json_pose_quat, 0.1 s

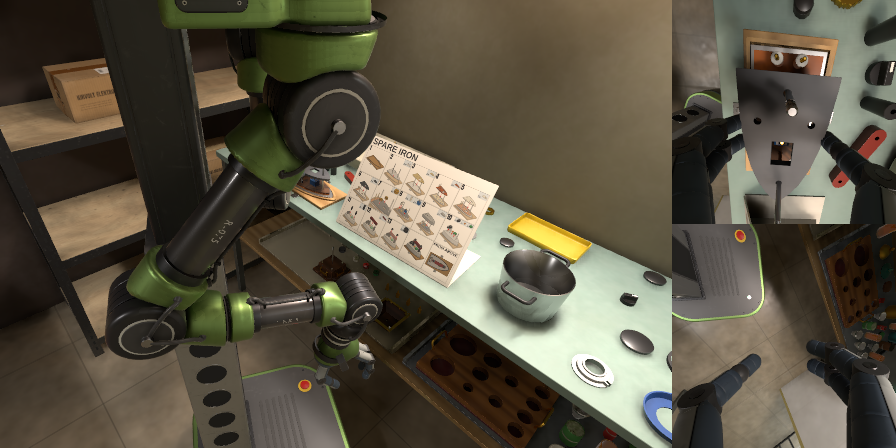R 161 -216 2, 31 1 -95, 95 4 31, 49, tips 0 -34 146, 12 32 147, -12 32 147. L 281 557 89, 0 0 -100, 90 43 0, 78, tips 0 47 145, 12 -50 146, -12 -47 146. Base. Camera -56 -688 775, 27 76 -59, 95 -30 4
{"right": {"position": [0.161, -0.216, 0.002], "rotation": [0.109, 0.684, 0.712, 0.111], "gripper": 0.049, "thumb": [0.000, -0.034, 0.146], "index": [0.012, 0.032, 0.147], "middle": [-0.012, 0.032, 0.147]}, "left": {"position": [0.281, 0.557, 0.089], "rotation": [0.002, 0.533, 0.846, 0.001], "gripper": 0.078, "thumb": [0.000, 0.047, 0.145], "index": [0.012, -0.050, 0.146], "middle": [-0.012, -0.047, 0.146]}, "base": [0.000, 0.000, 0.000]}

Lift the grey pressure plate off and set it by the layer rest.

{"right": {"gripper": 0.050, "index": [0.012, 0.033, 0.147], "middle": [-0.012, 0.033, 0.147]}, "left": {"position": [0.281, 0.557, 0.118], "rotation": [0.002, 0.533, 0.846, 0.000], "gripper": 0.063, "thumb": [0.000, 0.016, 0.139], "index": [0.012, -0.022, 0.143], "middle": [-0.012, -0.020, 0.143]}}
